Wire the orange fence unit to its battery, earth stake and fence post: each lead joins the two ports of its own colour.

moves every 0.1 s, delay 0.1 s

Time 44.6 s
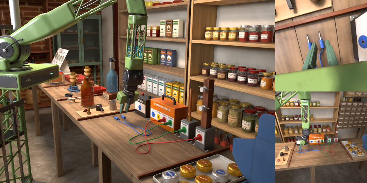C514 R481621604477591536584500554026e493447581

R500518500
R500513500
R500508500
hold
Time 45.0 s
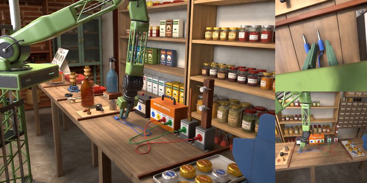C514 R481628604477590536584500554026e497454581

R501501500
R501500500500500500474
R500500500
hold
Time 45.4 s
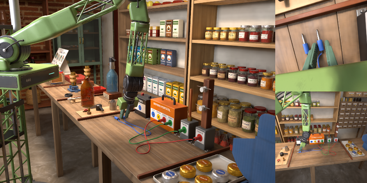C514 R481628604477590536584500554018e497455581

hold
hold
hold
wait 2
R500494500
